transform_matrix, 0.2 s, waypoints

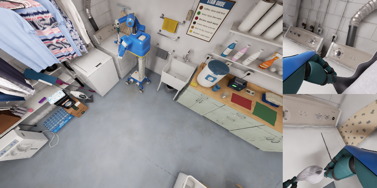R 596 -124 1209, -9 31 -94, 55 -78 -31, 0, tips 12 41 125, 18 48 125, 5 47 125. L 602 -28 1070, 63 -62 -46, -74 -67 -10, 0, tips 15 -41 125, 22 -50 126, 3 -46 125. Base. Camera -995 1319 2350, 27 -40 -88, -82 -57 1
right matrix: 0.831 0.549 -0.093 0.596 0.547 -0.776 0.314 -0.124 0.100 -0.312 -0.945 1.209; gripper: 0.000; thumb: 0.012 0.041 0.125; index: 0.018 0.048 0.125; middle: 0.005 0.047 0.125
left matrix: 0.241 -0.736 0.633 0.602 -0.402 -0.669 -0.625 -0.028 0.883 -0.104 -0.457 1.070; gripper: 0.000; thumb: 0.015 -0.041 0.125; index: 0.022 -0.050 0.126; middle: 0.003 -0.046 0.125
base: 0.000 0.000 0.000

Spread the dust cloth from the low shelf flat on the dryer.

right matrix: 0.642 0.763 -0.072 0.576 0.743 -0.597 0.303 -0.134 0.188 -0.248 -0.950 1.194; thumb: 0.017 0.064 0.116; index: 0.019 0.035 0.119; middle: 0.005 0.042 0.122
left matrix: 0.229 -0.859 0.458 0.583 -0.634 -0.489 -0.599 -0.006 0.739 -0.153 -0.656 1.084; thumb: 0.018 -0.065 0.116; index: 0.019 -0.035 0.119; middle: 0.004 -0.041 0.121
